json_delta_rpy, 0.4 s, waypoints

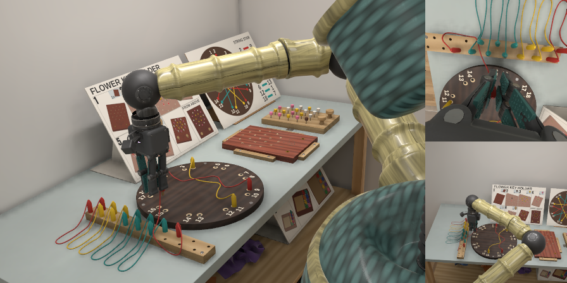R 704 -265 101, -1 -1 -100, 98 -18 -1, 11. Camera -7 452 618, 55 -74 -39, -82 -57 -6

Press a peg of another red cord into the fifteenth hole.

{"arm": {"position": {"x": 0.2, "y": -0.5, "z": -15.5}, "grip": 0.00}}
